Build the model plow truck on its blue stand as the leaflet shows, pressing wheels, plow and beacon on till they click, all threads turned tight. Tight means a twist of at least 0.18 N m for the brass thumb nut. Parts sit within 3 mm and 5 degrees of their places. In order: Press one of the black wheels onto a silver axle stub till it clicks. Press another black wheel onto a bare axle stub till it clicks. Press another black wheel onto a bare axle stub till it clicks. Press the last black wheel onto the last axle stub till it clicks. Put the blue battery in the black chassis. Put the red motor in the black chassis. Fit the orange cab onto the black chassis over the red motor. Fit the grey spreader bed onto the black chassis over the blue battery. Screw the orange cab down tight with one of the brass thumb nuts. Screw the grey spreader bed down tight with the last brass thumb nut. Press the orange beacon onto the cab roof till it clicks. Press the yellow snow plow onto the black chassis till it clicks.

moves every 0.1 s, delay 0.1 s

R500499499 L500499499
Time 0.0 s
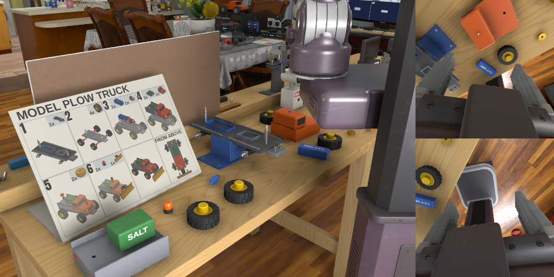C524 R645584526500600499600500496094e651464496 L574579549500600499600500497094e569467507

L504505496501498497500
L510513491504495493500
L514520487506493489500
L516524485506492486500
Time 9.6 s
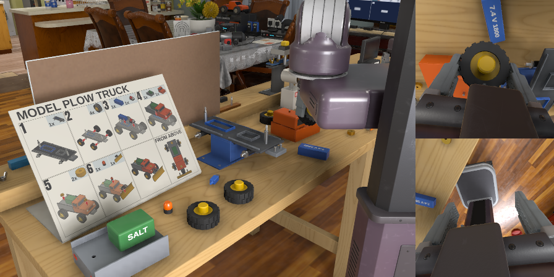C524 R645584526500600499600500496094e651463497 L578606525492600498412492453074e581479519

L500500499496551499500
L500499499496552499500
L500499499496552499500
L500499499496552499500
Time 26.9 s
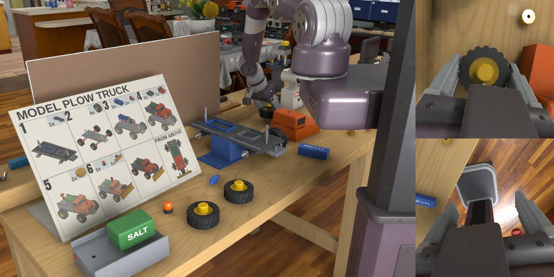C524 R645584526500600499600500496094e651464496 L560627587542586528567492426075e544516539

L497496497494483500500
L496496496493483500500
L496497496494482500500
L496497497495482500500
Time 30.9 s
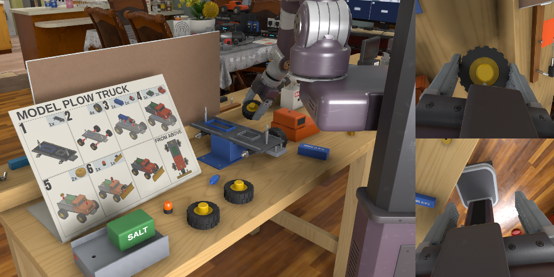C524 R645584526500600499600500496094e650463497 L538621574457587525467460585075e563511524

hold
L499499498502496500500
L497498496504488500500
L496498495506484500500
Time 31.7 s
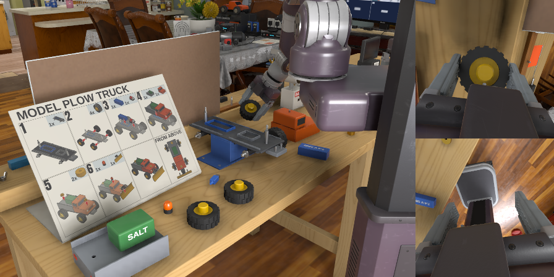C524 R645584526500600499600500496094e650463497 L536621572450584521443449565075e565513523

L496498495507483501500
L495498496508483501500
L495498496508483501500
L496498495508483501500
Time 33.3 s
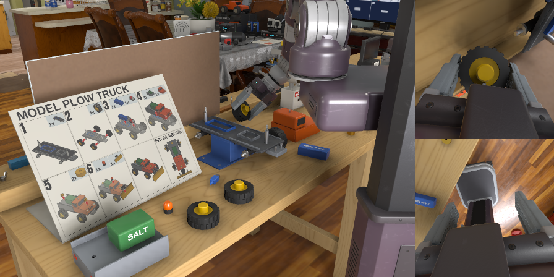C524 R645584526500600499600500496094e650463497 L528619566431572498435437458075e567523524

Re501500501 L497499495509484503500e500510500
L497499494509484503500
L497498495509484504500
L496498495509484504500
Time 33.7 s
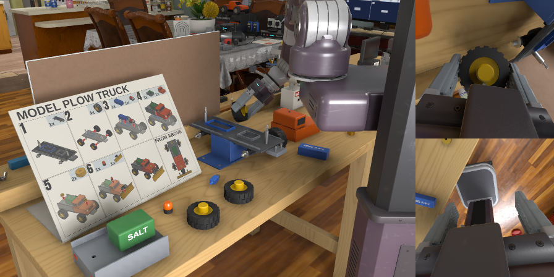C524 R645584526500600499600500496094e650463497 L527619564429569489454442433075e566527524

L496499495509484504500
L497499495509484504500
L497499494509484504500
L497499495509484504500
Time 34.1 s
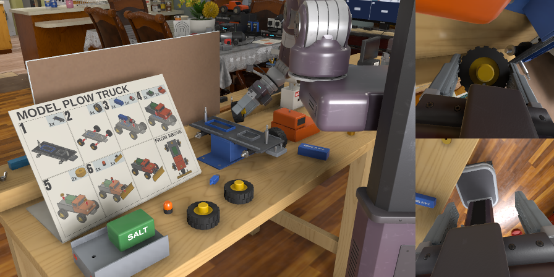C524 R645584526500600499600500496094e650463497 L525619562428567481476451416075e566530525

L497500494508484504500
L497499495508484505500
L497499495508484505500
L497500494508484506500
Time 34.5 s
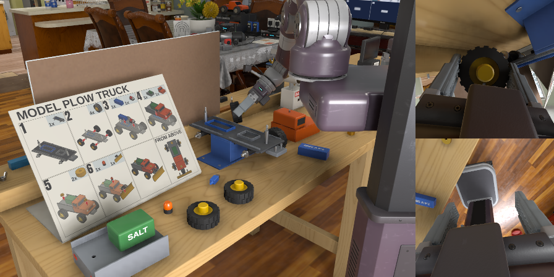C524 R645584526500600499600500496094e650463497 L524619560429565472498459409075e565533527

L497500494508484506500
L497500494508484506500
L498499495507484506500
L498500495507484507500
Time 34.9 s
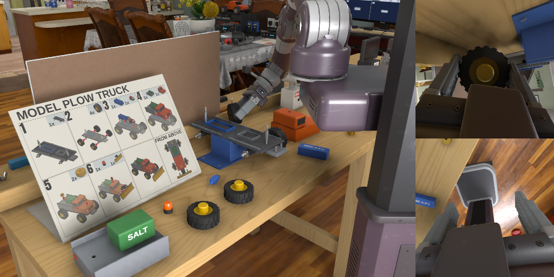C524 R645584526500600499600500496094e650463497 L522620558432563463525472407075e563537528

L498501495507484507500
L497501494506484508500
Re500500501 L498502494506484508500e496513507
Re500499501 L499502495505485508500e496514507
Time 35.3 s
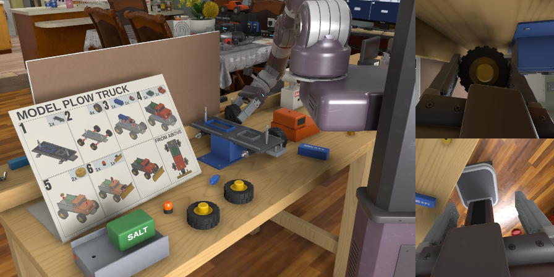C524 R645584526500600499600500496094e650463497 L521621556435559452550485415075e561543530

Re500500502 L499502496504486508500e496516507
Re499500502 L500505496504488508500e497516507
Re500500502 L500510497503491506500e497519505
Re500500502 L500510498502494504500e498517503
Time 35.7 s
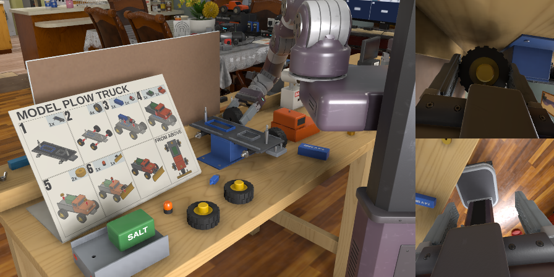C524 R645584526500600499600500496094e650463497 L521624555440555442568498427075e560551533

Le499509501
L500500498500500500500
hold
hold
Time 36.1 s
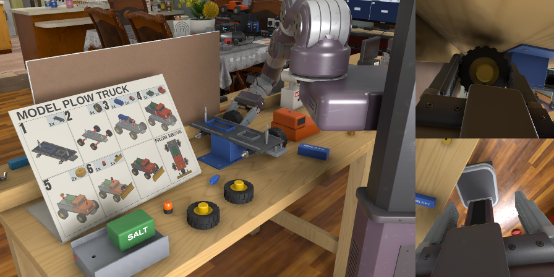C524 R645584526500600499600500496094e650463497 L521625554440554441570499429075e559553534

L499499497501501500500
L497500495501502500500
L496499495
L497499497
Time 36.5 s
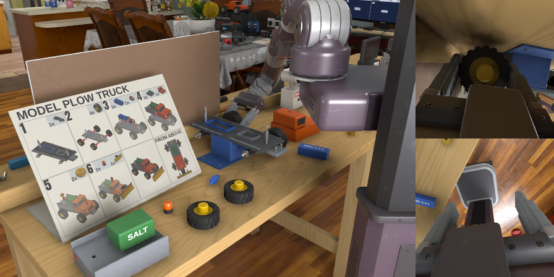C524 R645584526500600499600500496094e650463497 L519626553439555442569500428075e559551533

L498499497
L498498496
L497498495
L496499495
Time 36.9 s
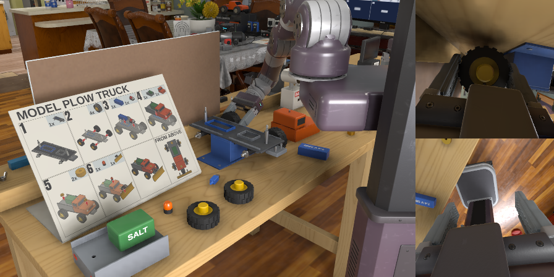C524 R645584526500600499600500496094e650463497 L518625552439555442569500427075e558550533

L497499496
hold
hold
L502499499
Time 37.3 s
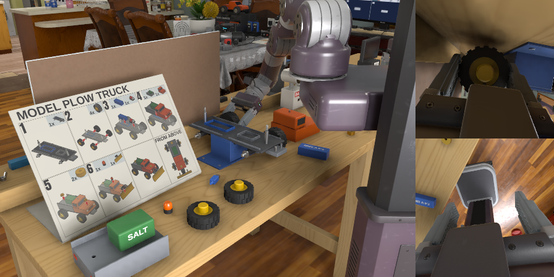C524 R645584526500600499600500496094e650463497 L518626552439555443569500427075e558549532

L504499501
L504499502
hold
hold
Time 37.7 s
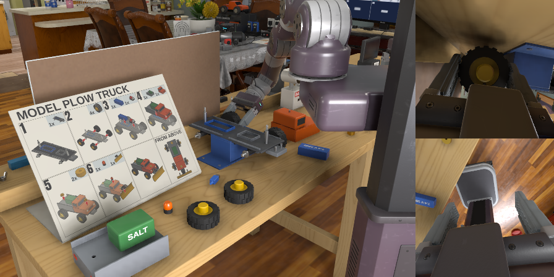C524 R645584526500600499600500496094e650463497 L519626552439555442569500428075e558551533

hold
L501498499
hold
hold
hold
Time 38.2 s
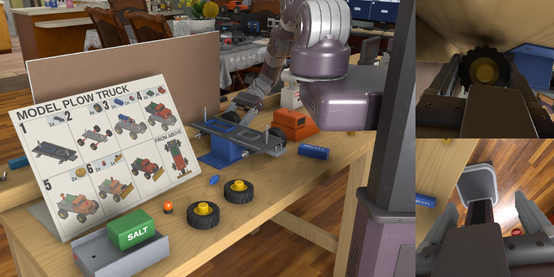C524 R645584526500600499600500496094e650463497 L519625552439555442569500428075e559551533

L499499500
hold
L498499498
L497499497
L497499496
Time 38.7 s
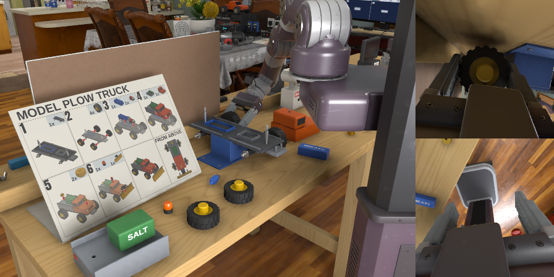C524 R645584526500600499600500496094e650463497 L518626552439555442569500427075e558551533

L497499496
L498499497
hold
hold
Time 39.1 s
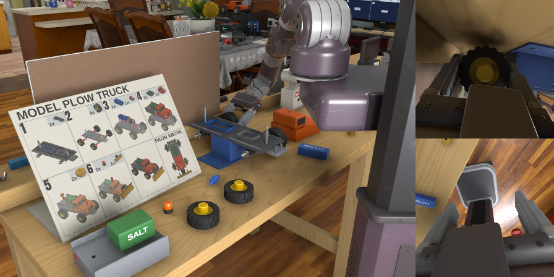C524 R645584526500600499600500496094e650463497 L517626551439555442569500428075e557550532

L499498497
L497498496
L496499495
L496499495
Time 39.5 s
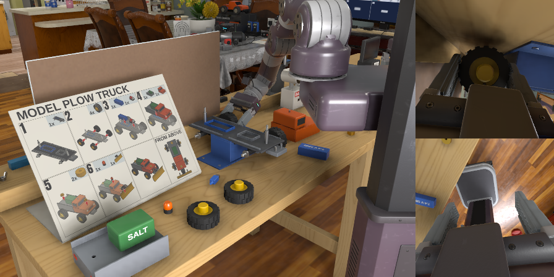C524 R645584526500600499600500496094e650463497 L516626550439555442569500428075e557549532

hold
L498499497
hold
hold
L496499495
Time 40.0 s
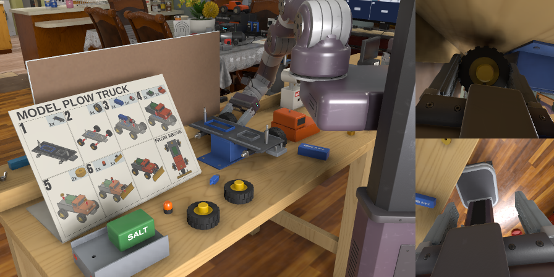C524 R645584526500600499600500496094e650463497 L516626550440555442569500428075e556549532

L494499493
L492499491
L491499490
hold
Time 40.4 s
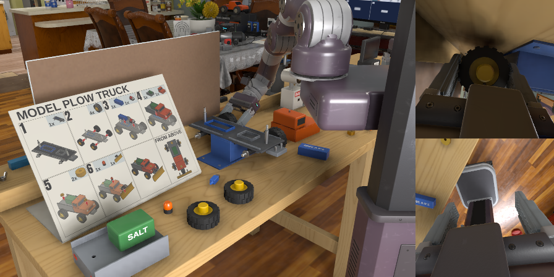C524 R646584526500600499600500496094e650463497 L515626550440556443569500428075e556547532

hold
L495499494
L499499498
L501499500
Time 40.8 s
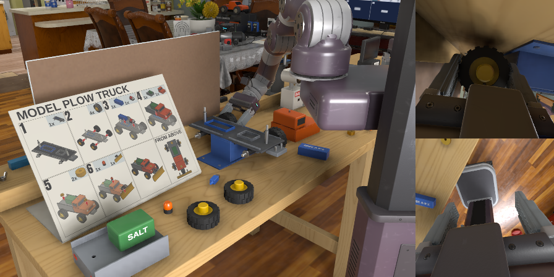C524 R645584526500600499600500496094e650463497 L515626550440555442570500428075e556547532

L504499503
hold
hold
hold
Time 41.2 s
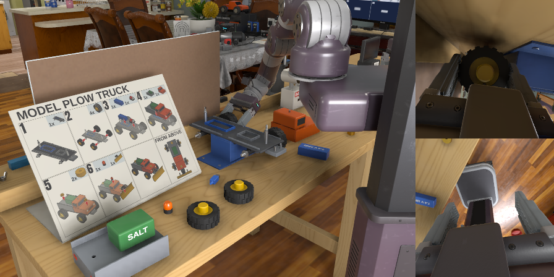C524 R645584525500600499600500496094e650463497 L516626550439555442569500427075e557549532

hold
L501499501500500500517
hold
hold
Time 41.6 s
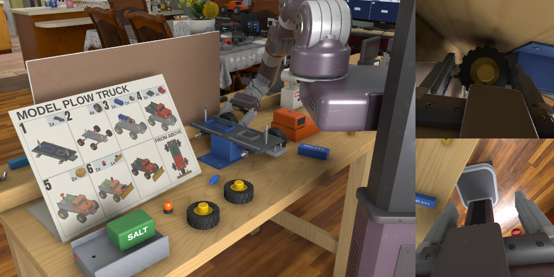C524 R645584526500600499600500496094e650463498 L516626551439555443569500427092e557549532

hold
L502497499
L508492505
L515486512
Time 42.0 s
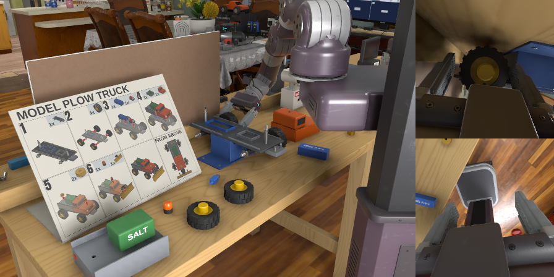C524 R645584526500600499600500496094e650463497 L517625552439555442569500427092e557549532

L519483516
L521481515
L526477502
L532473487
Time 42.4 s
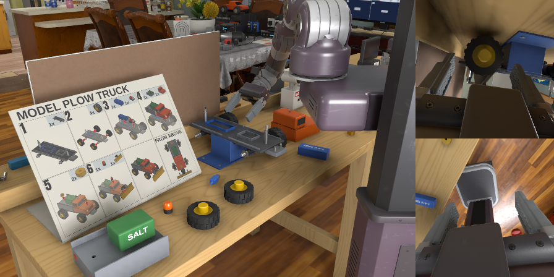C524 R645584526500600499600500496094e650463497 L527616557439555442569500427092e563545535

L534471476
L534472470
L533473468
L531475467
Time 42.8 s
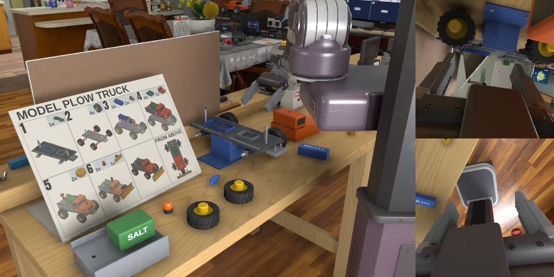C524 R645584526500600499600500496094e650463497 L540606548439555443568501427092e570531531

L526479470
L521483475
L512490485
hold
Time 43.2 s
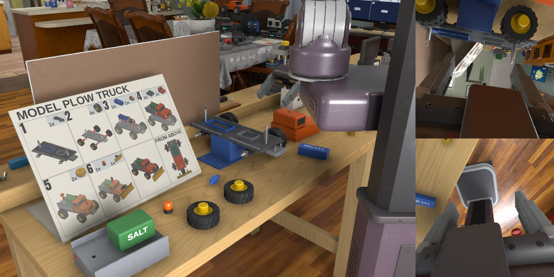C524 R645584526500600499600500496094e650463498 L551597536439555443568501427092e577516523

L500499498
hold
L500498499
R500494498e500496498 L500494499e500497499
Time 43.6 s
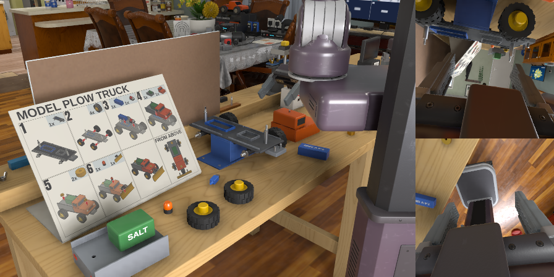C524 R645584526500600499600500496094e650463498 L551597536439554442569500427092e577516523

R500486499e500489497 L500486499e500489499
R500479499e501483495 L500479498e499483498
R500480499e501483497 L500480498e500482499
R500484499e500485500 L500484499e500485501
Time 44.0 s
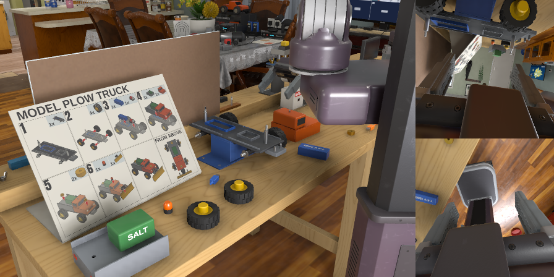C524 R645577526500600499600500496094e651458496 L551591536439555442569500427092e577512522

R500486499e499486502 L500486500e500487501
R500488499e499487503 L500487500e500488501
R500493499e499491506 Le500493502
Re499496505
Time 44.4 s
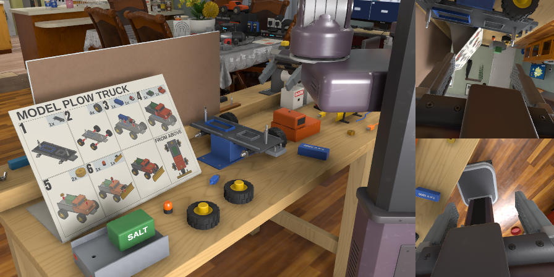C524 R645572526500600499600500496094e650451497 L551585536439554442569500428092e577505522

hold
hold
hold
hold
B500499506
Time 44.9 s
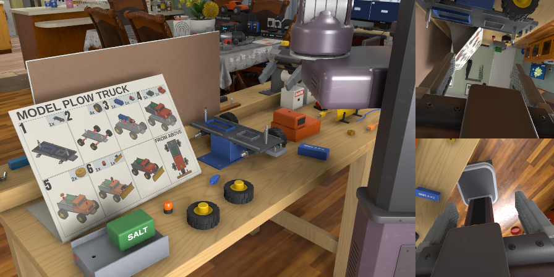C524 R645572526500600499600500496094e650451497 L551585536439554442569500427092e577505522

B501497516
B502494527
B502492538
B503490548
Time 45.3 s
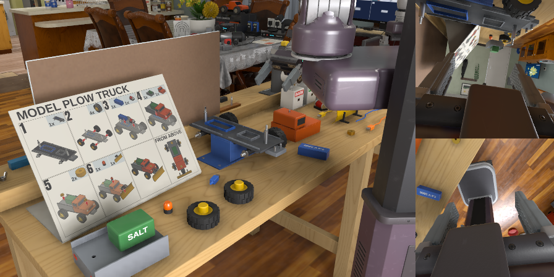C524 R642572528500600499600500502094e649451499 L547585533443555439573500432092e575505521

B504489556
B504487563
B504486569
B505485574
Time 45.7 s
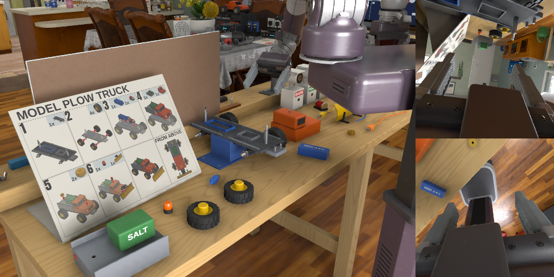C524 R632572534501600499598500520094e645451507 L538585522455554429584500446092e567505516

B505485576
L500499499 B505485577
B505485576
B505485574
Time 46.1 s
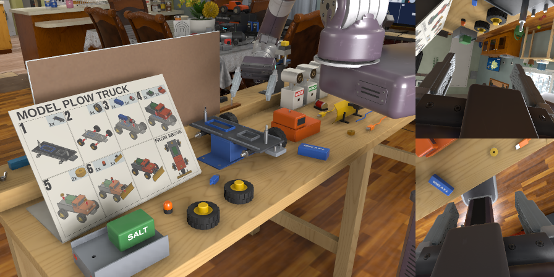C524 R616572540501600499589500545094e634451517 L528585503475555420595500470092e557505503

B505486569
B504487563
B503488556
B503490548
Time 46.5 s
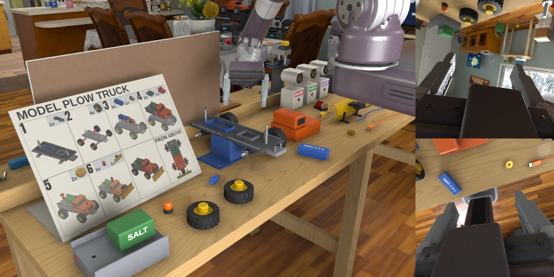C524 R604572541501600499580500560094e627451521 L525585489490554417599500487092e554505496

B503492539
B502494529
B501497517
hold
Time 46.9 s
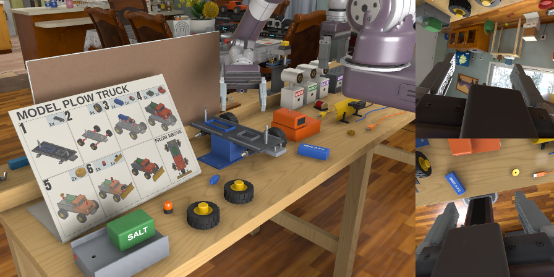C524 R597572541501600500573500569094e621451524 L524585480499554416600500499092e551505489

hold
hold
hold
hold
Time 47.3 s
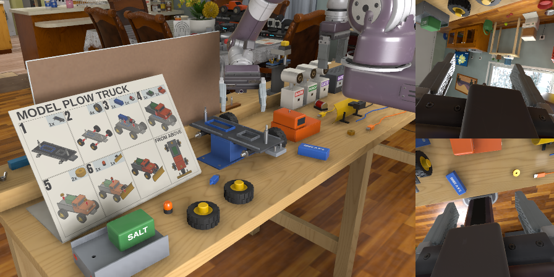C524 R597572540501600500573500569094e621451524 L524585480499555416600500499092e551505489

L501504496506500502500
L500509491512500503500
L500511488515499504500
L500513487518499504500
